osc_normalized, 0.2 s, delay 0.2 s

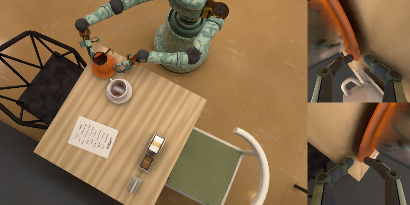R 612 -312 20, 62 60 -50, 0 64 77, 13, tips 0 -12 96, 0 11 97. L 611 -167 20, 62 -61 -50, 0 64 -77, 13, tips 0 12 97, 0 -12 97. Camera 853 188 1169, -16 -9 -98, -47 88 0

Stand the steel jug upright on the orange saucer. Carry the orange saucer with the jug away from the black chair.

[0.012, 0.025, -0.003, 0.000, 0.000, 0.000, 0.69, 0.000, 0.000, 0.000, 0.000, 0.000, 0.000, 0.019, -0.020, -0.001, 0.000, 0.000, 0.000, 0.69, 0.000, 0.000, 0.000, 0.000, 0.000, 0.000]
